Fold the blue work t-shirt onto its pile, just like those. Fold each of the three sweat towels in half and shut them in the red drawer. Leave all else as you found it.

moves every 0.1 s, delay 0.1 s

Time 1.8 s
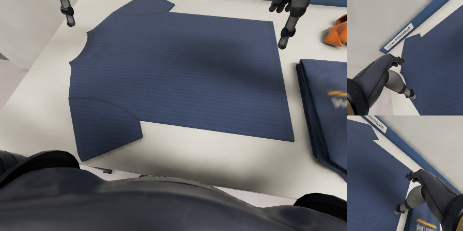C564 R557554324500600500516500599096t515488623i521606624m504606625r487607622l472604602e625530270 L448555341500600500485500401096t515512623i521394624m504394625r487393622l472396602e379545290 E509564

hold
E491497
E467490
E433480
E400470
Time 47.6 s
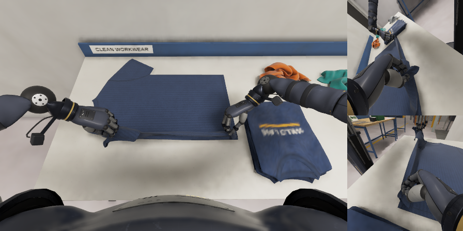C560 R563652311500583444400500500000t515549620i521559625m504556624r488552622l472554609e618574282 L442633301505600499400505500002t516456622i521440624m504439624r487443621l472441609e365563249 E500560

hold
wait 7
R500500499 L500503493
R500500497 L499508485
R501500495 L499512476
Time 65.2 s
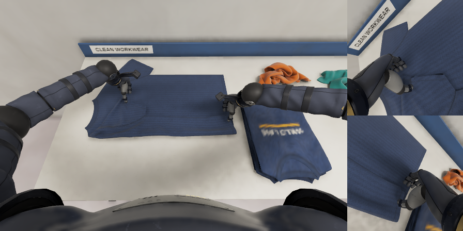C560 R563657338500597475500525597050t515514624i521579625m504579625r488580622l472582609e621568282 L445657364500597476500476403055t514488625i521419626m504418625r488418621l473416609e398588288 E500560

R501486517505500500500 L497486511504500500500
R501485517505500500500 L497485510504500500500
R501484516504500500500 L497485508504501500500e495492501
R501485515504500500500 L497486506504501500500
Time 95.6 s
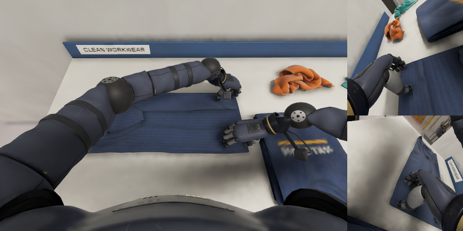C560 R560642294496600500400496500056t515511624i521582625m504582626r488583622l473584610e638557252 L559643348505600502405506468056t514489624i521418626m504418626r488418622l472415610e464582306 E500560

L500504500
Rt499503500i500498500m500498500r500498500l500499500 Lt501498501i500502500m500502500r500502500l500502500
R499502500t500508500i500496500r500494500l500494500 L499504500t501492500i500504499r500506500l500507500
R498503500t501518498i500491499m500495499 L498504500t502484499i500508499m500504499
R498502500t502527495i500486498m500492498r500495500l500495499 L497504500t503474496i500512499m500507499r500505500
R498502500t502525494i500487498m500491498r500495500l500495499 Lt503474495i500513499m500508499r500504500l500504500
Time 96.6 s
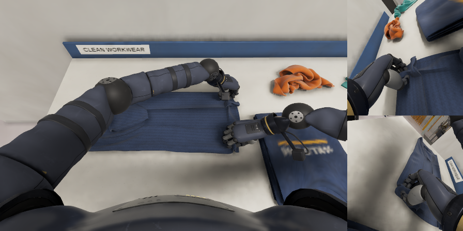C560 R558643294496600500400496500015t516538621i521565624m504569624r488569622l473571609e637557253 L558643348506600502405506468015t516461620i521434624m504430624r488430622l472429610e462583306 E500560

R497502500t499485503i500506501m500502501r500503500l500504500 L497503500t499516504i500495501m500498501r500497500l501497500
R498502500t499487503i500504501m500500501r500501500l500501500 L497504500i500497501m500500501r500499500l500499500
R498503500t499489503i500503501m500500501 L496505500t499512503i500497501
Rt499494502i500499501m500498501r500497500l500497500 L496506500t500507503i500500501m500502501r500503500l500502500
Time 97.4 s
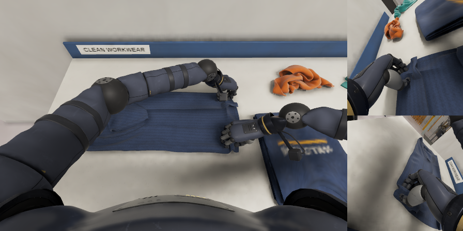C560 R556643294496600500400496500012t516538621i521563624m504566624r488565622l473568609e637558255 L556643347506600502405506468011t516460621i521437624m504433624r488434622l472433610e460584306 E500560

R498502500t502514495i499491498m500495499r500497500l500497500 L497504500t501487495i500509498m500506499
R498502500m500496499r500497500l500497500 L496504499r500502500l500502500
R498503500t502511496i499491498m500496499r500497500l500497500 L496505499i500509498m500504500r500502500
R498503500t502512495i500491497m500495499r500497500l500497500 L496505500t501489496i499510497m500505499r500503500l500503500
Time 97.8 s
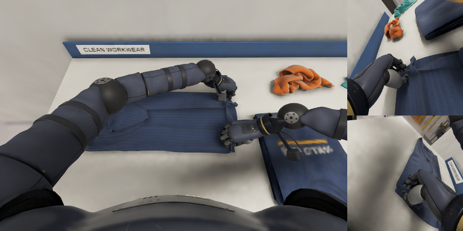C560 R555643294495600500400495500006t515542620i520561624m504563624r488563622l472565609e636558256 L556643347506600502405507468004t516456620i521438624m504436624r488437622l472435610e459584306 E500560

R498503500t502513495i500490497r500497500 L496505500r500503500
R497503500l500498500 L496506500i500511497m501505499l500502500
R497503500t502514495m501496499 L495506500t502488496m501505499r500502500l500502500
R498503500i500490497r500498499l500499500 L495506500t502488495
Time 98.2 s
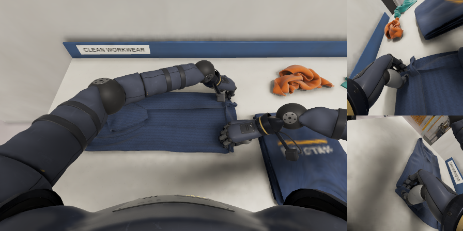C560 R554643294495600500400495500005t515541621i521561624m504562624r488561622l472561609e636558257 L555643347507600502405507468004t516456620i521438625m504437624r488440622l472438610e457584307 E500560

R498503500m500495499l500499500 L496506500t501487495i499512496m500506498r500502500l500502500
R498503500t502515494i500489497r500497499l500499500 L496506500i499513496
Rl500499500 L496506500
Ri499488496m500495498r500497500l500499500 Lm500506498r500502500
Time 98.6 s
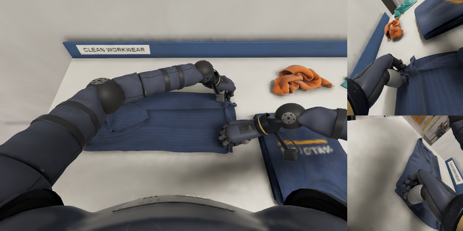C560 R553643294495600500400495500005t516541621i521561625m504561624r487560622l472560609e636558257 L554643346507600502405507468003t516455621i521438625m504437624r488441622l472440610e457584307 E500560

Rt502516494l500499500 Lt501487494i499514496m500507498l500501500
R500504500m501495498l500499500
hold
L497506501t502486494i500514495r500501499
Rr500497499 Lm501507498r500502499l500501500
hold
Lt501485493i499514495
Lr500501500
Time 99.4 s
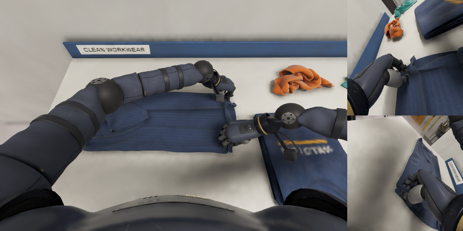C560 R553643294495600500400495500005t515541622i521561625m504561624r487559622l472559609e636559257 L554643346507600502405507468003t516456621i521439625m504439625r487444622l472442610e456584307 E500560

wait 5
R499499500 L497501501
R498493500 L495495502
R497485501t502517493i500487496m500494498l500499500 L493486503
R495477500 L492476502
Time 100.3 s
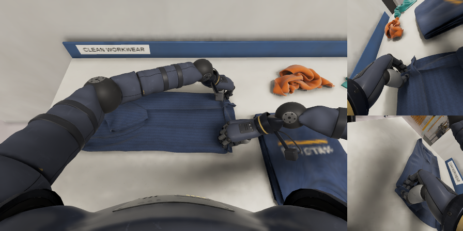C560 R552640294495600499400495500004t516542622i521561625m504561624r487558622l472559609e636557256 L552640346505600502405506468002t516456621i521439625m504440625r487443622l472442610e454583307 E500560

R492472499 L491471501i500514495
R489472499i499486495m500494498r501497499l500499500 L488471501
R487472501t502518492 L486472501
R485473501 L484472502t501484493
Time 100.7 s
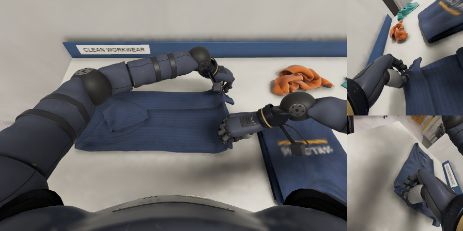C560 R548627294495600500400495500004t516541622i521561625m504560625r488558622l472558609e636555256 L547628347506600502405506468002t517456621i522439625m504440625r487444622l472442610e448577310 E500560

R482473500 L482473502
R479473499m500494498 L480473501l500501500e480484505
R477474499 L478474500
R477475500i499485495 L477475500i498515495m500507497r500502500
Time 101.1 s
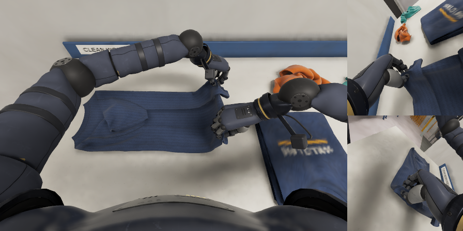C560 R541617294496600500400496500004t516541622i521561625m504560625r488557622l472557609e635554259 L540617348506600502405506468002t517456622i522439625m504439625r487444622l472443610e441573311 E500560

R476477500e491492523 L477477501
R475479500r500497500l500499500e490490525 L476479500
R475482500t502519492 L475481500
R474483500m500494498 L474484500
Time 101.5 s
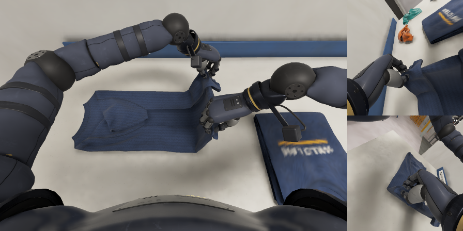C560 R529606294496600500400496500004t516541622i520561626m504559625r488557623l472557609e630550272 L528606348506600502405506468002t516457622i520439626m504440625r487445622l472443610e429567311 E500560

R473484500 L474485500
R473486500 L473485500
R472486500i500484494m501493497 L471486500
R470486500e477488528 L470487500
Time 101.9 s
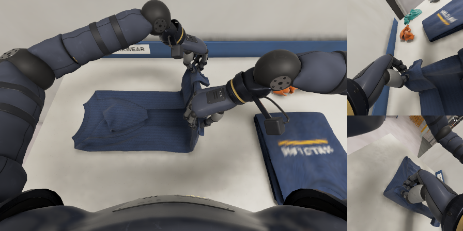C560 R517599294496600499400496500004t516541622i520561626m504559625r487556623l472556609e621547285 L516600348506600502405506468002t516457622i520439626m504440625r487445622l472443610e418565309 E500560

R468487500 L469488500e476492492
R468489499r500497499 L468488500
R468490499 L468490500
R468491500 L468492500
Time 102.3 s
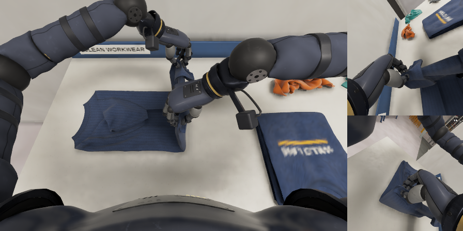C560 R503594294496600499400496500004t516541622i521561626m504559625r487556623l472556609e609542297 L502595348506600502405506468002t516457622i520439626m504440625r487445622l472443610e407562305 E500560

R468493500 L469494500
R469495500 L469495500
R470498500 L469498500500502500500
R470501499500500499500 L469501500500503499500
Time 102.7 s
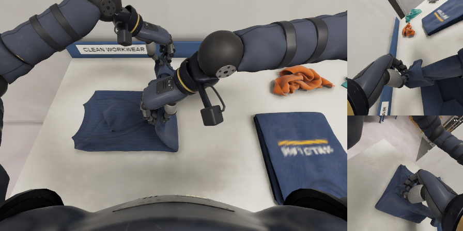C560 R489592294496600499400496500004t516541622i521561626m504559625r487556623l472556609e594540306 L488593348506600502405506469002t516457622i520439626m504440625r487445622l472443610e398562299 E500560

R469505499501500498500e463495515 L469505500500503498500
R469508500501500498500e463496513 L469508500501503497500e479503482
R469511500500500498500l501499500 L469511500501504496500
R469513500500500498500 L469513500501504497500
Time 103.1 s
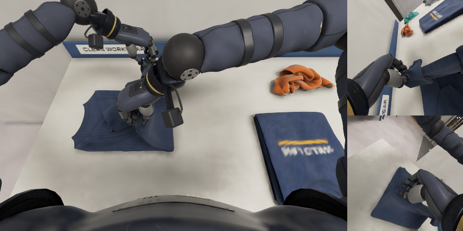C560 R476595294499600500400499500004t516541623i521561626m504559625r487556623l472556609e578539312 L475596348511599503404511474002t516457622i520439626m504440625r487445622l472443610e389564291 E500560

R470516500500500498500 L469516500500504497500t502483493
R471517500501500498500 L470517500500504497500
R472517500501500498500 L472518500501504497500
R473518500500500498500t502520491 L473518500501504497500t501483492i500516494m500507497l501501500
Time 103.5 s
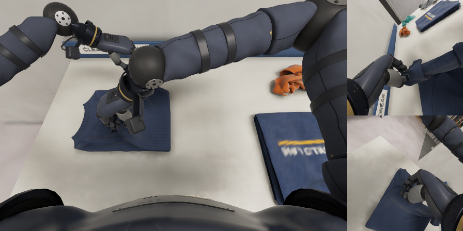C560 R464602294503600500400503500004t516541623i521560626m504559625r487556623l473555609e566541314 L464602348515599503403515480002t516456622i520439626m504440625r487445622l472443610e384567285 E500560

R475518500500500498500 L474519500501503496500r500502499
R477519499 L476519500501503495500
R478520499501501499500e475520499 L477521500501502494500e497506494
R478522500e477533497 L478523500501502494500t501483492e495508488
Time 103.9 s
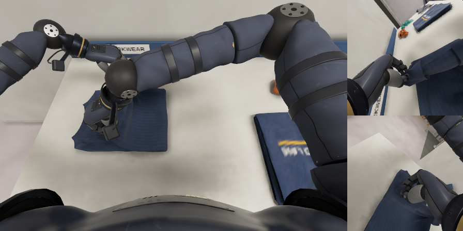C560 R452611294506600500400506500004t516541623i521560626m504559625r487556623l473555609e550549314 L451612348523597504404523485002t517456622i521439626m504440625r487446622l473444610e380572277 E500560

R479524500500500499500e481541495 L479525499501502494500
R481525500500500498500e482544492 L480526500501502493500
R483525500e483543489 L482526500501501494500
R485524500501500499500e486538488 L485525500501501495500
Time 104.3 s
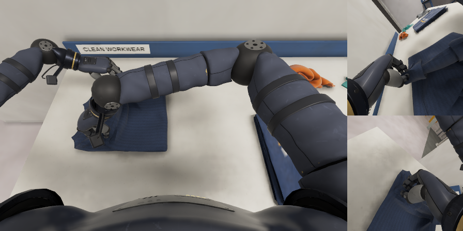C560 R444621294509600500400509501004t516541623i521560626m504559625r487556623l473555609e543563312 L444621348532595504406532488002t517456622i521439626m504440625r487446622l473444610e379576273 E500560

R490519500e490528490 L489519500500501496500
R494512500500500500500e494518493 L494512500500501497500
R498506500e497508496 L498506500
Re499502499
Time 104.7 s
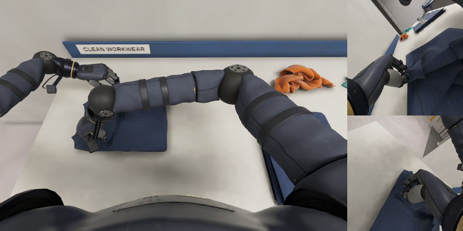C560 R440628294510600500400510500004t516541623i521560626m504559625r487556623l473555609e539575308 L440629348537593505408537489002t517456622i521439626m504440625r487446622l473444610e380580272 E500560

R500500499
hold
R500499500 L499499500
hold
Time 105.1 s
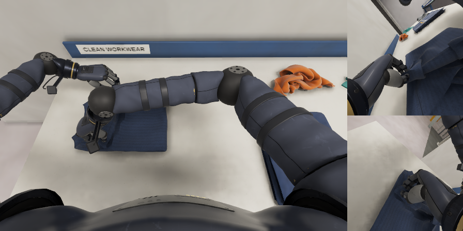C560 R440628294510600500400510500004t516541623i521560626m504559625r487556623l473555609e539576308 L440629348537593504408537489002t517456622i521439626m504440625r487446622l473444610e380580272 E500560

hold
R501499500 L500499500
hold
R500500500500500499500
R500500500
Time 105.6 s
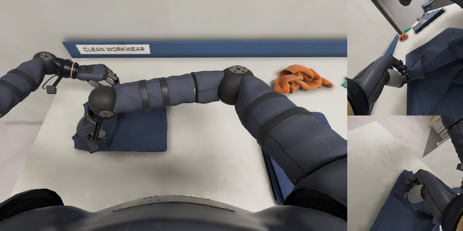C560 R440628294509600500400509500004t516541623i521560626m504559625r487556623l473555609e539576308 L439629348537593505408537489002t517456622i521439626m504440625r487446622l473444610e380580272 E500560

hold
hold
R498500500 L498500500
R496501500 L496501500
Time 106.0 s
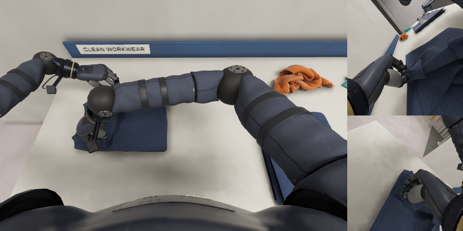C560 R440628294510599500401510501004t516541623i521560626m504559625r487556623l473555609e538576308 L439629348537593504408537489002t517456622i521439626m504440625r487446622l473444610e380580272 E500560

R493502499 L493501499
R490503499 L491502499
R489504499e489507494 L490503500
R489505499e490510493 L490504500
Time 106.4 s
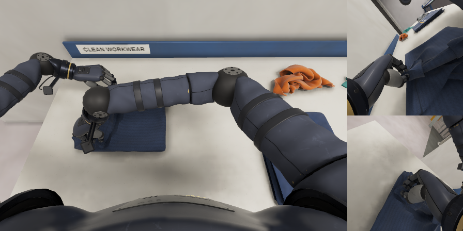C560 R436630294511599500401511500004t516541623i521560626m504559625r487556623l473555609e534577306 L435630348537593505408537489002t517456622i521439626m504440625r487446622l473444610e380580272 E500560

R489506500e490511492 L490505500
R490507500e491510492 L491507500
R491507499 L492508500
R493507500 L493508499
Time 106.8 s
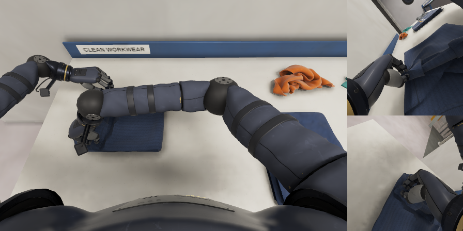C560 R432632294511599500401511500004t516541623i521560626m504559625r487556623l473555609e531581304 L432632348537593505408537489002t517456622i521439626m504440625r487446622l473444610e380581271 E500560

R495506500 L494506500
R496505500 L496504500
L498502500
hold
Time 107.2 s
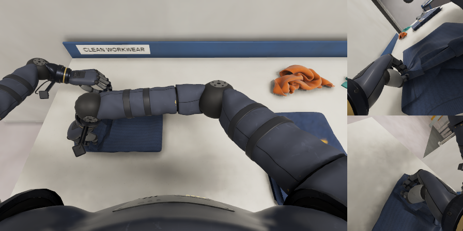C560 R430635294511599500401511500004t516541623i521560626m504559625r487556623l473555609e528582302 L429635348537593504408537489002t517456622i521439626m504440625r487446622l473444610e380582271 E500560

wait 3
L501500500
hold
L501500500
hold
hold
R500500499500500501500
R501500499500500502500t502518493i499486495m500494498 L500499500500500501500t501486494i499514495m501506498
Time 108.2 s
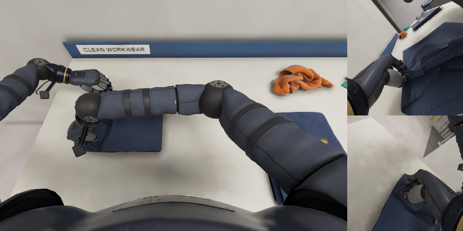C560 R430635294510599500401510500004t516541623i521560626m504559625r487556623l473555609e528582302 L430635348537593504408537489002t517456622i521439626m504440625r487446622l473444610e380582271 E500560

R501500500500500503500t501514495i499488496m500496498 L500499500500500503500t500490496i500512496m501505498
R501499500500500504500t501512496i500489497 L501499500500500504500t500492497i500511497m500504499
R501499500500500505500t501508498i500492498m500497499r500500499l500502500 L501499500499500504500t499496499i500508498m500503499r500499500l499498500
R501499500500500505500t500498500i500498499m500501500r500504499l499506500 L500499500499500504500t498505501i500502499m500500499r500494500l499494500
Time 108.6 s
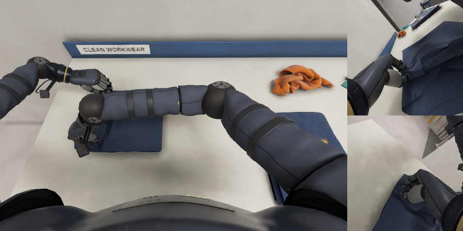C560 R430635294505600500400505500005t516540623i521560626m504559625r487556622l473555609e532584302 L430635348533594504406533489003t517457622i521440626m504440625r487446622l473444610e380581272 E500560

R501499499500500505500t499491501i500503499m500504500r500508499l499510500 L500499500499500504500t498512502i500497500m500496500r500491500l500494499
R501499499500500505500t499492501i500502499m500503500r501506500l500507500 L501498500500500504500t498510501i500498500m500498500r501494500l500494500
R502500500500500505500t499488501i500507500m500507500r500508500l500508500 L501498500500500505500t499513501i500493500m500494501r500492500l500492500
R502499500500500506500t500494500i500504500m500503500r500504500l500504500 L501498500499500505500t500505500i500497500m500498500r500497500l500495500
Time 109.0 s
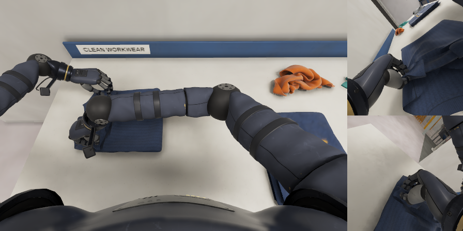C560 R430634294499600500400499500014t515533624i521562625m504562625r487562622l472564609e535586302 L430634348528596503405528489014t515467624i521438626m504438625r487438622l472438609e379580272 E500560

R502499500500500506500t500493500i500506500m500506500r500506500l500507500 L501498500499499505500t500507500i500493500m500493500r500493500l500492500
R502499500500500505500t500498500i500503500m500503500r500503500l500503500 L501498500500499505500t500502500i500497500m500497500r500497500l500497500
R501498500500500505500t500495500i500506500m500506500r500506500l500506500 L502498500499500507500t500506500i500493500m500493500r500493500l500493500
R502498500500500505500t500497500i500503500m500503500r500503500l500503500 L503498500499500510500t500502500i500497500m500497500r500497500l500497500
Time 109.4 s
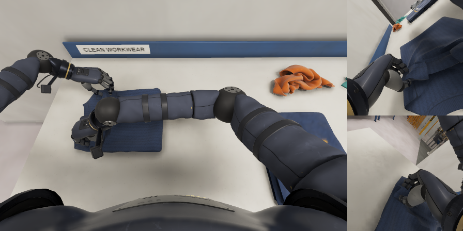C560 R431634294489599500401489500028t515525624i521568625m504568625r487569622l472571609e540589302 L430634348519598503403519488028t515475624i521432625m504432625r487431622l472430609e379577273 E500560

R504498500500500505500t501494500i500506500m500506500r500506500l500506500 L505497500499500511500t500506500i500494500m500493500r500494500l500493500
R505498500500500505500t501497500i500503500m500503500r500503500l500503500 L505498500499500511500t500503500i500498500m500497500r500498500l500497500
R505498501500500505500t500493500i500506500m500506500r500506500l500506500 L507497500499500511500t500507500i500494500m500494500r500494500l500494500
R505498501500500505500t500497500i500503500m500503500r500503500l501503500 L508497499498500511500t500503500i500497500m500498500r500497500l500498500
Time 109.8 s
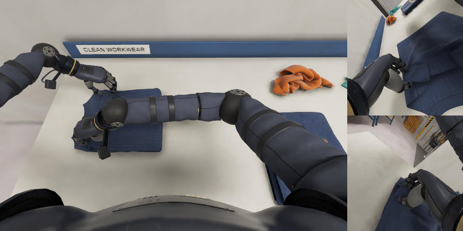C560 R432633294482598500402482500039t515520624i521574625m504574625r487574622l472576609e545591302 L431633348502600501401502488039t514480624i521427626m504426625r487426622l472423609e379575275 E500560

R506497501500500505500t500493500i500506500m500506500r500506500l501506500 L508497499498500511500t501507500i500493500m500494500r500493500l500494500
R506497500500500505500t500497500i500503500m500503500r500503500l500503500 L508496499499500511500t501503500i500497500m500497500r500497500l500498500e504491511
R506498501500500505500t500494500i500506500m500506500r500506500l500504500 L509497499499500511500t500507500i500494500m500494500r500494500l501495500
R506498500500500504500t500497500i500503500m500503500r500503500l500503500 L508497499499500510500t500503500i500498500m500497500r500498500
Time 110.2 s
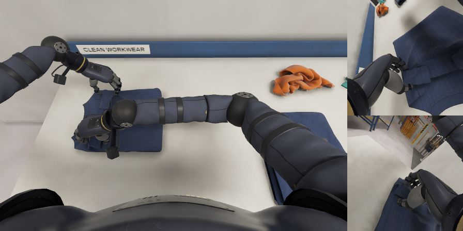C560 R434632294474597500403474500050t515514624i521579625m504579625r487580622l473582609e550594301 L434632347485599498402485488050t515485624i521421626m504421625r487420622l472419609e381571280 E500560

R505498501500500503500t500496500i500504500m500504500r500504500l500504500 L506498500499500507500t500505500i500496500m500496500r500496500l500496500
R503498501500500502500t500497500l500503500 L504499500499500504500m500497500l500497500
Rm500502500r500502500 L502499500500500502500t500502500
hold
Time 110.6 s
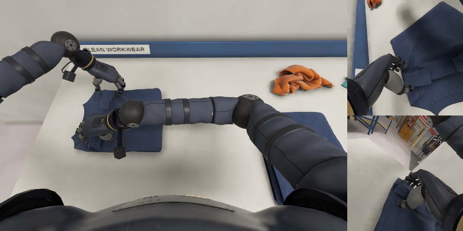C560 R436631295470595500405470500059t515510625i521584625m504584625r487584622l472587609e553595301 L436631347476597497404476488059t515490624i521417626m504416625r487416622l472413609e383571282 E500560

hold
hold
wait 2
R499502501500500501500 L499502496
R498504503500500502500 L498505493
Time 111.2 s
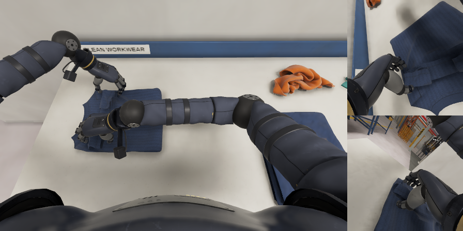C560 R436631295470595500405470500060t515509625i521584625m504584625r487585622l472587609e553595301 L436631347476597497404476488060t515491624i521416626m504416625r487416622l473413609e383571282 E500560

R495506505499499503500 L496506491
R492506507499499504500 L494506490
R488504506500500504500 L489505492
R485502503 L484503495
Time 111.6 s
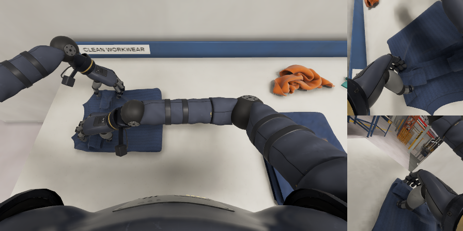C560 R432633297465594499406465500060t515509625i521584625m504584625r487585622l472587609e551596300 L433634343476597497404476488060t515491624i521416626m504416625r487416622l473413609e380571278 E500560

R482501502500500502500 L480500497
R479500502500500502500 L478500498
R478500501500500502500 L476501499
R479500501501500502500 L476501499
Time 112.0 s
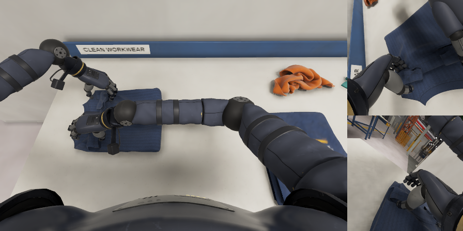C560 R424634298463593499407463500060t515509625i521584625m504584625r487585622l472587609e543595299 L424634342476597497404476488060t515491624i521416626m504416625r487416622l473413609e377570274 E500560

R479501500501500503500 L476501499
R478502500500501503500 L476502500
R477502500500501502500 L475502500
R478502500500500502500e479494496 L476503500
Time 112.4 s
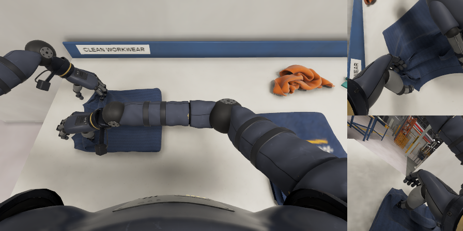C560 R414634298459591500409459500060t515509625i521584625m504584625r487585622l472587609e534595297 L414635342476597498404476488060t515491624i521416626m504415625r487416622l473413609e375569271 E500560

R482502500500500503500e484493499 L480503500
R488501501e490494500 L485501500
R495497501500500502500e496496501 L492497500
R500493501e501496502 L496492500
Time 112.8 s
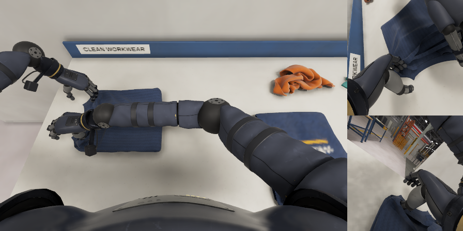C560 R408635298457590500410457500060t515509625i521584625m504584625r487585622l472587609e529592296 L406635342476597497404476488060t515491624i521416626m504415625r487416622l473413609e374569270 E500560

R504487503 L498486500
R505481505 L499481500
R508478506 L499477500
R509478506 L499476500
